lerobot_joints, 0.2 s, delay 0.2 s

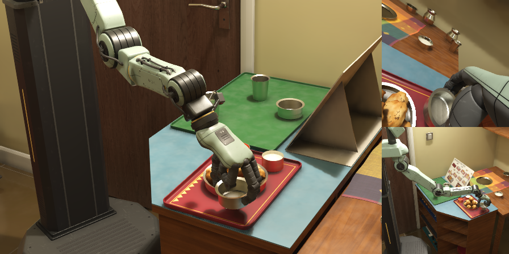R joints 5 42 55 10 -61 -16, 834 -20 73, -1 0 -100, 99 16 -1, 76, tips 19 5 149, 31 101 150, 8 99 150, -14 52 67. Torso joints 648. Camera 1797 -844 861, -72 53 -44, 60 80 -3
{"j1.pos": 5.4, "j2.pos": 41.7, "j3.pos": 54.6, "j4.pos": 10.1, "j5.pos": -61.3, "j6.pos": -16.5, "grip.pos": 66, "thumb_x.pos": 19.3, "thumb_y.pos": 5.1, "thumb_z.pos": 148.6, "index_x.pos": 30.9, "index_y.pos": 100.8, "index_z.pos": 150.2, "middle_x.pos": 7.7, "middle_y.pos": 99.1, "middle_z.pos": 150.1, "ring_x.pos": -13.5, "ring_y.pos": 51.6, "ring_z.pos": 67.0, "t1.pos": 648.2}

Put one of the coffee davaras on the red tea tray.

{"j1.pos": 5.3, "j2.pos": 41.7, "j3.pos": 48.3, "j4.pos": 10.5, "j5.pos": -54.8, "j6.pos": -17.5, "grip.pos": 53, "thumb_x.pos": 19.5, "thumb_y.pos": 11.9, "thumb_z.pos": 149.0, "index_x.pos": 30.6, "index_y.pos": 97.4, "index_z.pos": 150.2, "middle_x.pos": 7.7, "middle_y.pos": 95.0, "middle_z.pos": 149.6, "ring_x.pos": -13.5, "ring_y.pos": 51.6, "ring_z.pos": 66.9, "t1.pos": 648.3}
